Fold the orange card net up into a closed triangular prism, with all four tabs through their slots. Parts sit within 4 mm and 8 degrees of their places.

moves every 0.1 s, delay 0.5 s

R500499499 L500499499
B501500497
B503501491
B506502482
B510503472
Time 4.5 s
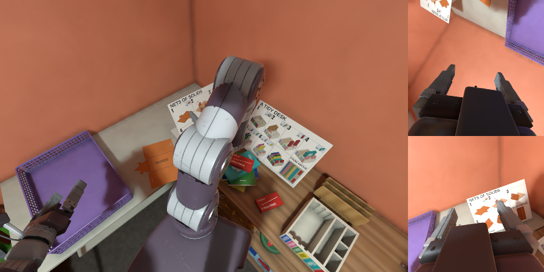C552 R499636390455521587589507545094e519556327 L397637303492530595412543479094e424559227

B513503463
B516504455
B518504448
B520505440
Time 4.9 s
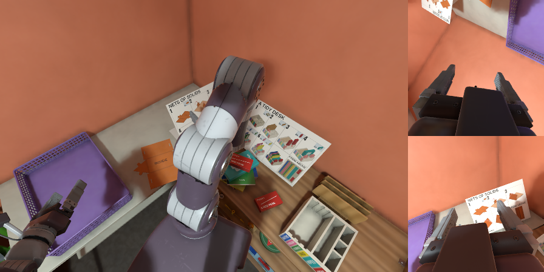C552 R499636390455521587589507545094e518556327 L397637304491530595412543478094e424559226

B523505434
B525506430
B526506426
B527506422
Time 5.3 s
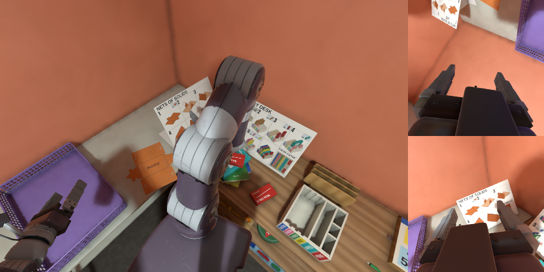C552 R499636390455521587589507545094e518556328 L397637304491530595412543478094e425559226

B527506421
B527506421
B528506421
B527506422
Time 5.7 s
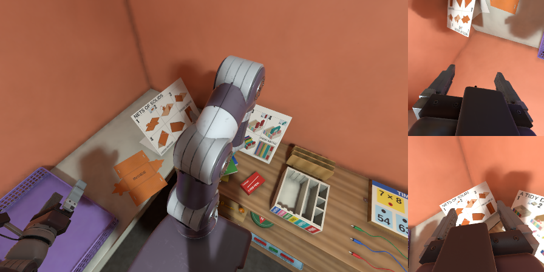C552 R499636390455521587589507545094e518556328 L397637304491530595412543478094e426559225

B526505424
B525505428
B523506434
B521505439
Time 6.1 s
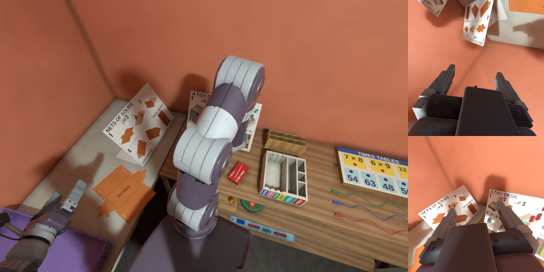C552 R499636390455521587589507545094e518556328 L397637304491530595412543478094e426559225

B519504446
B516504454
B513504462
B510503470
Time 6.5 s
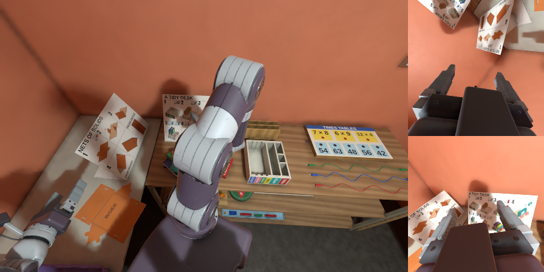C552 R499637390455521586589507545094e518556328 L397637304491530595412543478094e426559225

B507502479
B504501489
hold
hold
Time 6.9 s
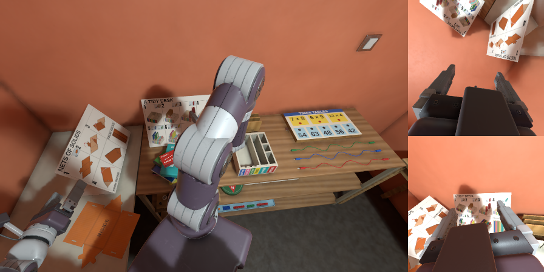C552 R499637390455521586589507545094e519556327 L397637304492530595412543478094e425559226

hold
R487509490497497499500 L499505497500498496500
R473520482493494497500 L498511495499495491500
R466526478491493495500 L497517494498492487500
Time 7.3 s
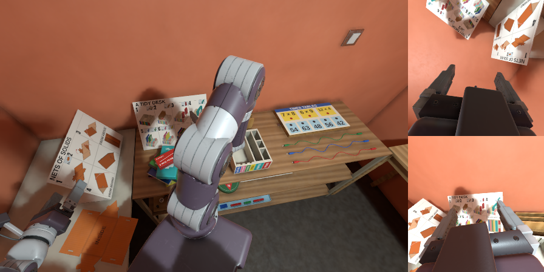C552 R499637390455521587589507545094e520556327 L397637304492530595412543478094e424559227

R463529476491492493500 L497521493498490485500
R462530475491490492500 L497523492498489484500
R462530475492488491500 L497524492498489483500
R462529475493486489500 L497525492498488483500
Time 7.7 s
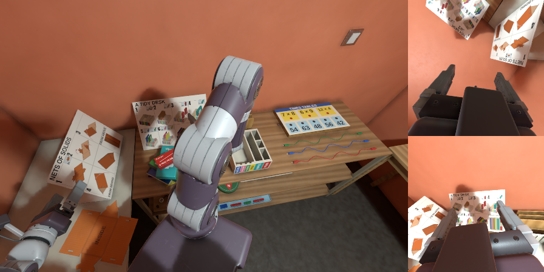C552 R495640387452525584588508547094e518557328 L397639303491531595415547476094e423559227

R461529475495484488500 L497525491498487483500
R461530474497482487500 L497526490498487483500
R462529474498481485500 L497526490498487483460
R463529475500480484500 L497526491498487484460
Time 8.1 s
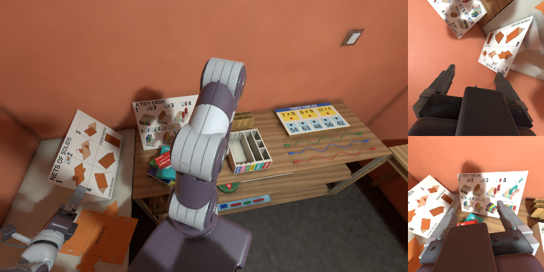C552 R479653377445541573581505558094e512559332 L396648300485537592433564463094e422562230

R463529475502479484500 L497527491498486485460
R463528475504478484500 L497526490499486485460
R463528476506476484483 L497527490499486485463
R464528475507475484500 L497528490499485485500
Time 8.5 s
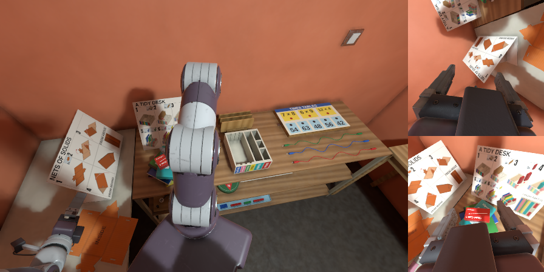C552 R462667366439556556565495576094e500564337 L394660297478544587460577451092e419568233

R464527476508475485500 L497528490500484486500
R464527476510475485500 L497528489500484486500
R465527476511475485500 L497528490500484487500
R465526476511476486500 L497528490500484487500
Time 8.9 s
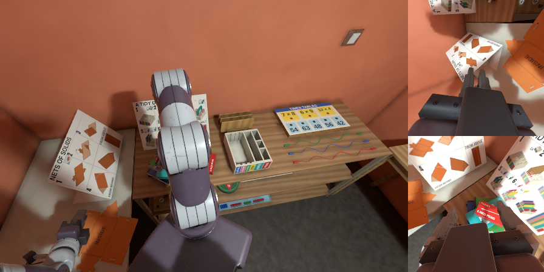C552 R445680356439570538533479592092e482570339 L393672293472552581491582444000e417574237

R465527477511476487500 L497529490500483487500
R465526477511476489500 L497529490501483488500
R464523477511477489500 L497529490501482489500
R461515475511476490500 L497529489502482490500
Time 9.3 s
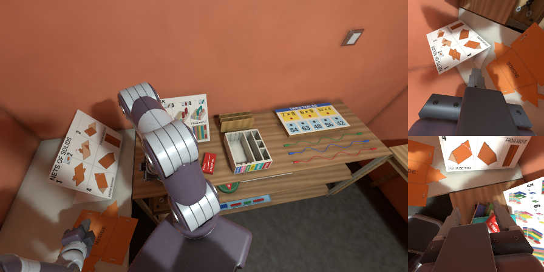C552 R429693345445579526490463592077e462577334 L391685290467559573523581445000e415582242

R459508473509475490500 L498530489502482490500
R460509474505476486500 L497530490503482490500
R461514475500477481500 L497529490503482491500
R468523480497478477500e472520490 L497528490503482492500
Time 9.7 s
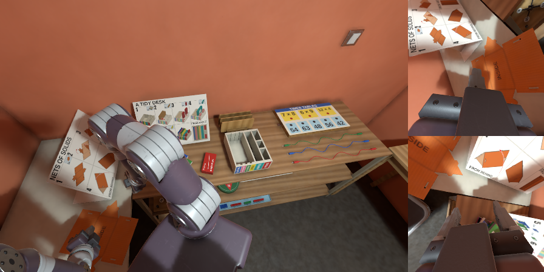C552 R413706335452585521450454574077e445586323 L389699286461566565551574456000e414591246

R476529486495479476500 L497526491503483493500
R487531491495483478500 L498522493503486495500
R495527494495487483500 L500516495503490497500
R500516498497493491500 L501508496501495498500
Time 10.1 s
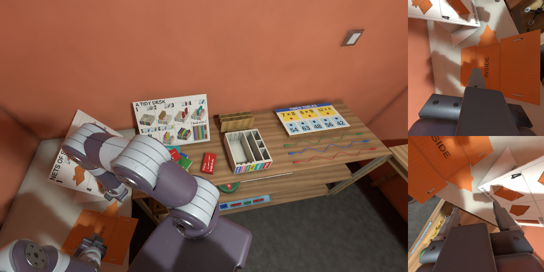C552 R395712324464592515419461544077e433590311 L387713282455570556572565477000e414602249

hold
L501499499500500500500
hold
hold
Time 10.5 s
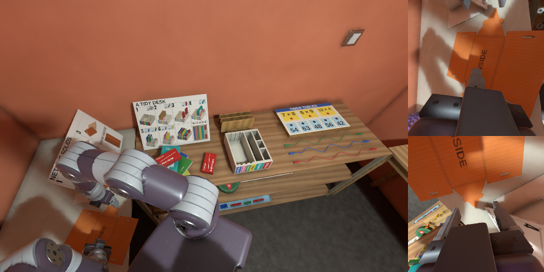C552 R387725318495600502402495519077e423604307 L386724279450572548581558498000e415613251

hold
hold
R502498499 L501498500
hold
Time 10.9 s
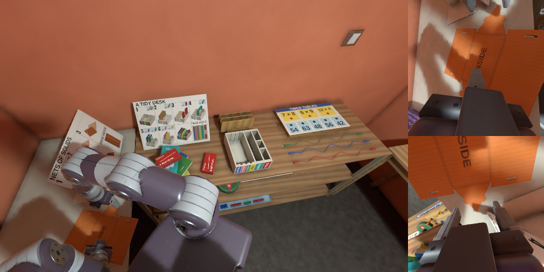C552 R386728318500600500401500515077e422610308 L386725278449572547582557500000e415615252

R501499500
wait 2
R502510500 L502508501
R504520500 L504517503
R504521500 L503518503
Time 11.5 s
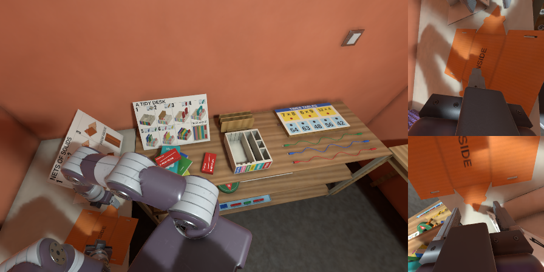C552 R387727318500600500401500515077e422610308 L386725279449572547582557500000e415615252

R502517500 L501514501500501500500
R501511500 L501509500
R501506500 L501505499
R501504499 L501503499
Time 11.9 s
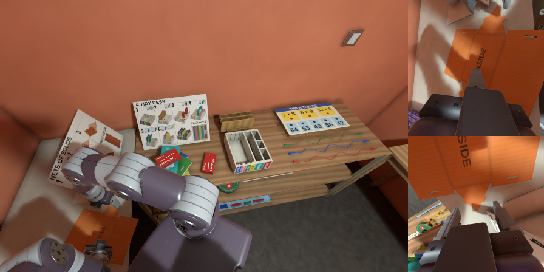C552 R387729319500600500401500515077e422612308 L386727279449572547582557500000e415616252

R501504499 L501503499
R500503499500500500500 L501503499
hold
hold
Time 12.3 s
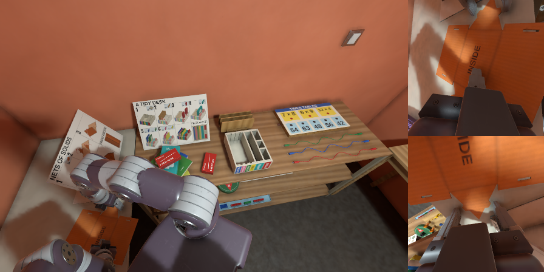C552 R388737319500600500401500515077e422620308 L387734280450572548582557499000e416623252

hold
L501503499
R502503499500500500497 L501504499
hold
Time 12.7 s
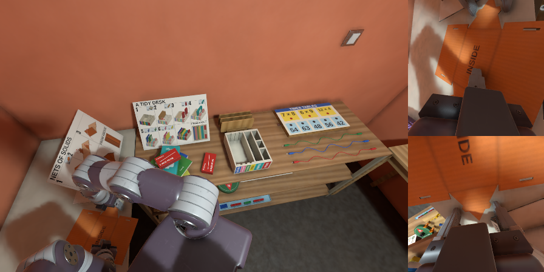C552 R387738319500600500401500515077e422621309 L386734280449572548581558499000e416624252

R501503499500500500497
hold
R502503499500500500497
hold
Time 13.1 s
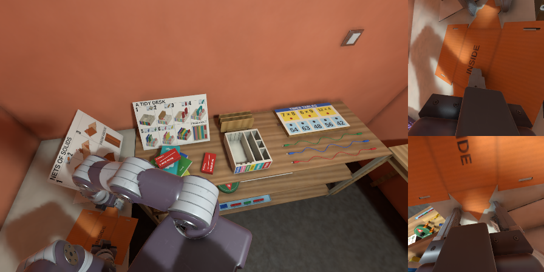C552 R387738319500600500401500515077e422621309 L386734280449572548581558499000e416625252

R502503499500500500497
hold
R502503499500500500497
hold
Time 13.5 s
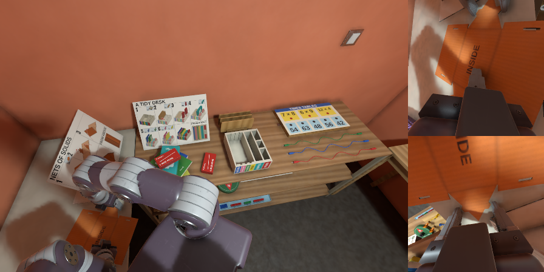C552 R386738319500600500401500515069e421622309 L386734280449571548581558500000e416625253

hold
R502501499
R502499499
R501498498
R501496498
R501494496
R501494495
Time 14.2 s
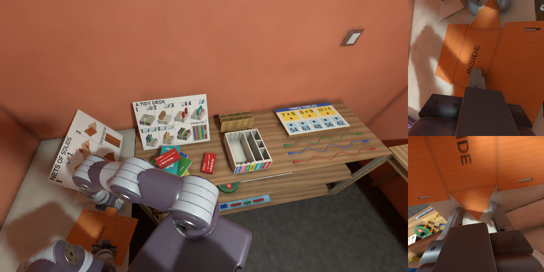C552 R387738319500600500401500515067e422621309 L386734280449571548581558500000e416625253

R500495495
R500496494
R500495493
R500494492
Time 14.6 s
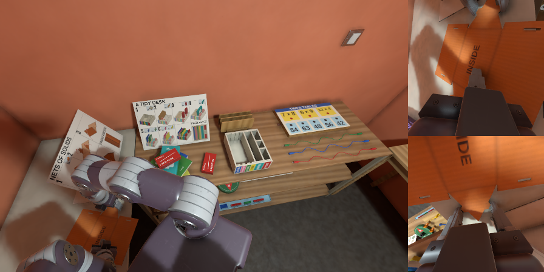C552 R387738319500600500401500516067e422620308 L387734280449572548581558499000e416624252

R500494491
R500493489
R499491486
R499490484
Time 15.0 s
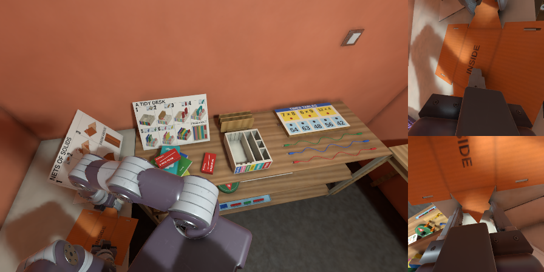C552 R387736318500600501401500516067e421618307 L386734280449572548581558499000e416624252

R498491480
R498494477
R497500475
R498505476
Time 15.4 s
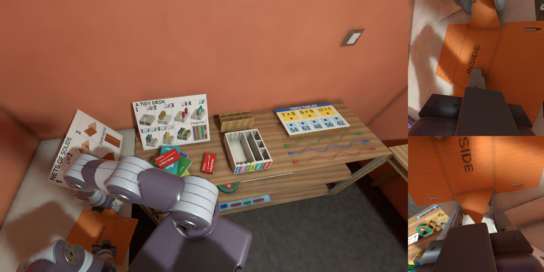C552 R386732315500600501401500515067e421615306 L386734280449572548581558499000e416624252

R498510478
R498514481
R499516486
R500515491
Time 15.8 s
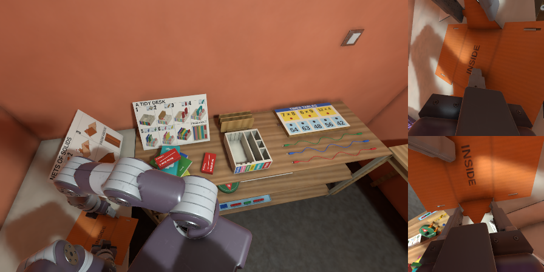C552 R385729307500600501401500516067e420611301 L386734280449571548581558500000e416625252

R501512494
R501508497
hold
hold
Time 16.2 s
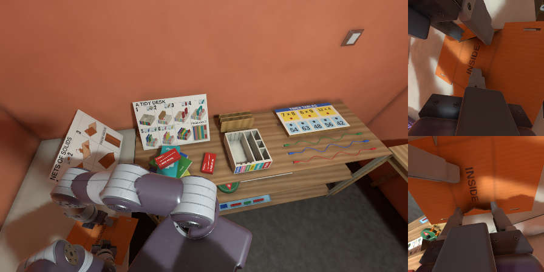C552 R384733299500600500401500515067e419614295 L386734280449572548581558500000e416625253

R501501500
hold
hold
hold
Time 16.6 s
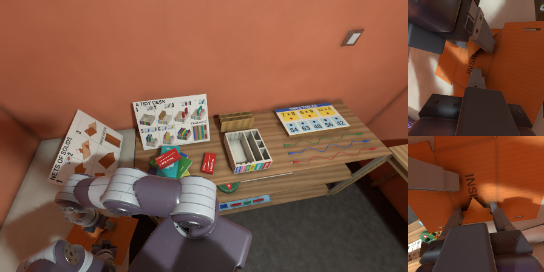C552 R383738297500600500401500515067e419620293 L387734280449572548581558500000e416624253

hold
hold
hold
hold
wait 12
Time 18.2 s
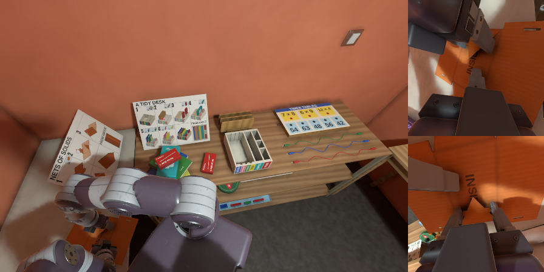C552 R383738297500600500401500515067e419620293 L387734280449572548581558500000e416625253

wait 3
R502499500
R502491503
R503483508
R503481513
R504483517
R504489518
R503493517
R502496511
hold
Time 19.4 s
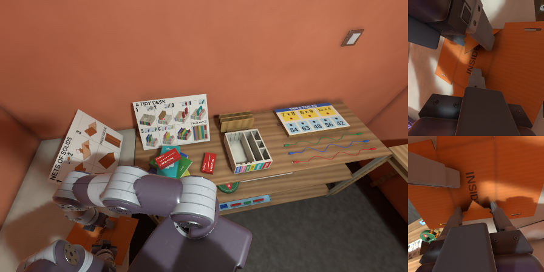C552 R384734298500600500401500515067e419616295 L387734280449572548581558499000e416624253

hold
R500498500
hold
hold
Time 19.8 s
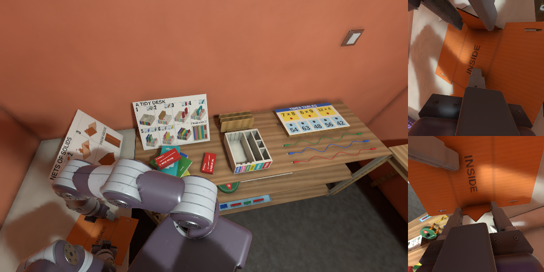C552 R385729305500600499401500515067e420611300 L387734280449572548581558499000e416624252

hold
R500498501
hold
hold
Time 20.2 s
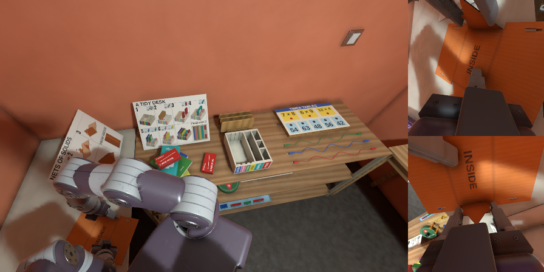C552 R385729306500600500401500515067e420611300 L387734280449572548581558499000e416624252

hold
hold
hold
R500499500500501500511
hold
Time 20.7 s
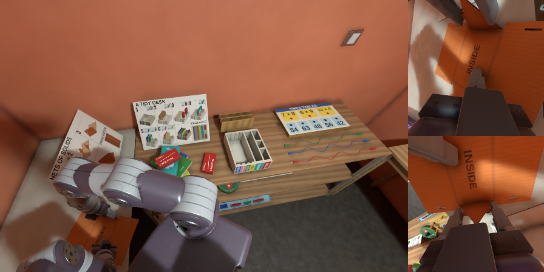C552 R385729307500600500401500515067e420611300 L387734280449572548581558499000e416624252

R500500500
hold
R501498497501500503500 L501501498498501498500
R501494492502500508500 L501495495496502496500
R500489488502500512500 L499489489494503494540
R501487486502501515500 L496483482493503492540
R502488485502501517500 L494483478491502490540
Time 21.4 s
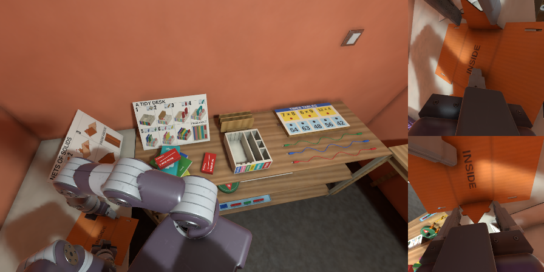C552 R385729307500600500401500516078e420611300 L387734280449572548581558499000e416625252

R504490486502501518500 L493488479489500490540
R504493488501502518460 L492492480488498491539
R505495489500502518460 L491494479488497491500
R506498491499501518460 L492496479489497490500
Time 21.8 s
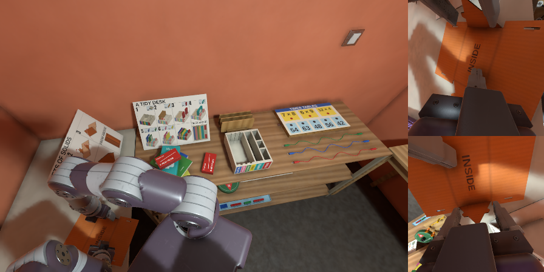C552 R385727304490599502402489516078e421606298 L387732278454577545584554494015e414619251

R506500492498501518463 L492497480489497490500
R506502494495500515500 L492499481489498490500
R506504496490496512500 L493500482490498489500
R505506498486493509500 L494502485490499489500
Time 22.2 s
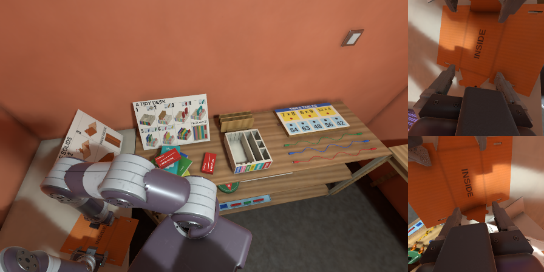C552 R386722298463593505409463518057e423601294 L383727269466588533591540487094e406607247

R505508499485491507500 L494504489491500489500
R504508500487492507500 L496505492492500490500
R505509500490494507500 L498505495494501492500
R504508500493496505500 L499503497496501495500
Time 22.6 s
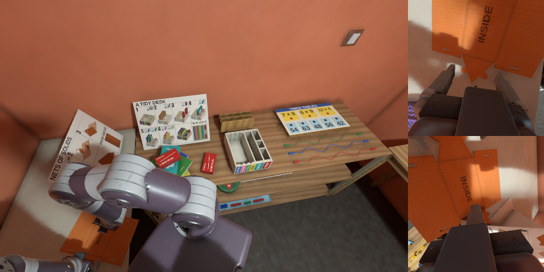C552 R389722295441581502421442521000e425606294 L380726260479596517596523485094e401603243

hold
hold
R501499500
hold
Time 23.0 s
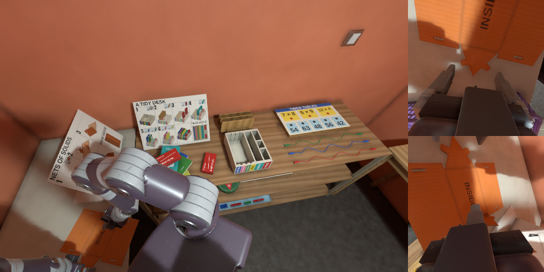C552 R390726294433572480426438525000e429614306 L377728255496600503599505484094e396604241

R501505500 L500505500
R501513499500501501500 L499513499500501500500
R502516498 L499516498
R502513498 L499512499
